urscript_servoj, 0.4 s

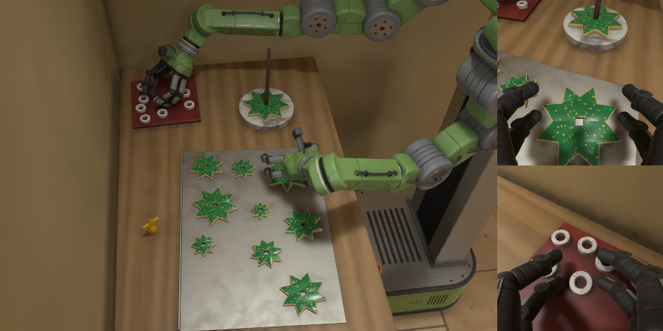R joints 6 43 38 12 56 -68 56, 827 -149 898, 62 45 -64, 59 -81 0, 38, tips 18 -27 147, 18 27 147, -18 27 147, -18 -27 147. L joints 18 -18 72 64 112 -144 77, 501 134 919, 18 -74 -64, -97 -23 0, 93, tips 18 55 147, 18 -54 146, -18 -54 147, -18 55 147. Torso joints 611. Base. Camera 720 1025 2013, -8 -62 -78, -99 12 1
servoj([0.1093, 0.7451, 0.6647, 0.2123, 0.9788, -1.1814, 0.9781]) # right
rq_move(179) # right
set_thumb([0.018, -0.027, 0.147]) # right
set_index([0.018, 0.027, 0.147]) # right
set_middle([-0.018, 0.027, 0.147]) # right
set_ring([-0.018, -0.027, 0.147]) # right
servoj([0.3184, -0.3089, 1.2646, 1.1095, 1.9566, -2.5192, 1.3405]) # left
rq_move(66) # left
set_thumb([0.018, 0.055, 0.147]) # left
set_index([0.018, -0.054, 0.146]) # left
set_middle([-0.018, -0.054, 0.147]) # left
set_ring([-0.018, 0.055, 0.147]) # left
set_torso([0.611])
set_base([0.000, 0.000, 0.0000])

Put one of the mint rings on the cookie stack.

servoj([0.1089, 0.7509, 0.6516, 0.2119, 0.9783, -1.1736, 0.9702]) # right
rq_move(196) # right
set_thumb([0.018, -0.021, 0.147]) # right
set_index([0.018, 0.021, 0.147]) # right
set_middle([-0.018, 0.021, 0.147]) # right
set_ring([-0.018, -0.021, 0.147]) # right
servoj([0.3178, -0.3067, 1.2632, 1.1080, 1.9556, -2.5184, 1.3399]) # left
set_index([0.018, -0.055, 0.146]) # left
set_middle([-0.018, -0.054, 0.146]) # left
set_ring([-0.018, 0.055, 0.146]) # left
set_base([0.000, 0.000, 0.0001])
